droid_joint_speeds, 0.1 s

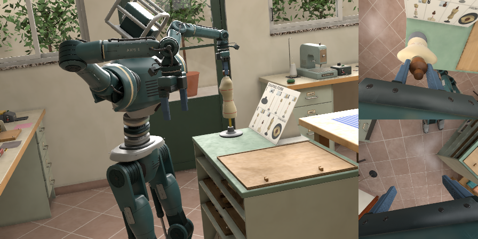R joints -21 122 31 108 120 -87 32, 392 -344 416, 0 0 -100, 0 100 0, 110. L joints 27 129 -68 70 137 -75 156, 123 737 374, 2 0 -100, 55 -83 1, 38. Torso joints 500. Base. Camera 1060 -1500 714, -48 84 -24, 88 47 -11

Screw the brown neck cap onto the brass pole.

[0.00, 0.00, 0.00, 0.00, 0.00, 0.00, 0.00, 0.00, 0.01, -0.01, -0.02, 0.00, 0.00, 0.01, -0.01, 1.00, 0.000, 0.000, 0.000, 0.00]
